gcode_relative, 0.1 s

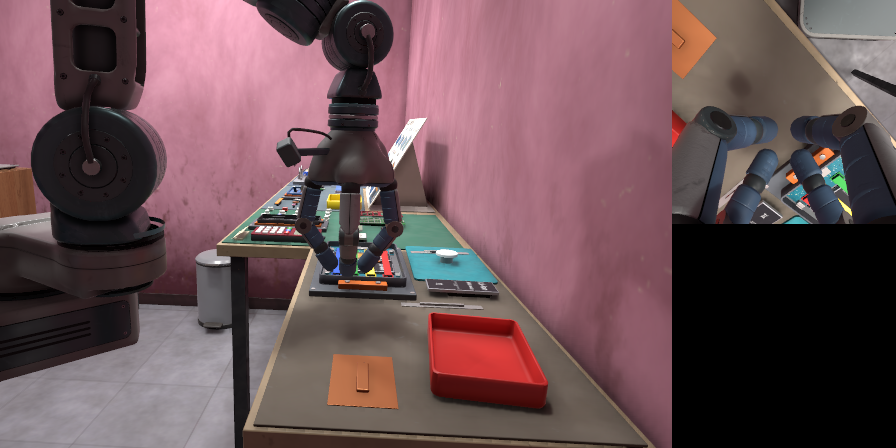R 354 -281 75, -1 0 -100, 68 73 -1, 23, tips 0 -21 157, 21 0 157, 0 21 157, -21 0 157. Base. Camera -26 -689 240, 64 74 -21, 76 -65 3

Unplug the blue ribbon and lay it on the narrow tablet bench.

G91 G1 X8.8 Y10.1 Z-0.1 A-0.3 B0.0 C4.3 S22.2
M100 (index) -1.5 0.0 -0.3
M100 (middle) 0.0 -1.7 -0.3
M100 (ring) 1.3 0.0 -0.3
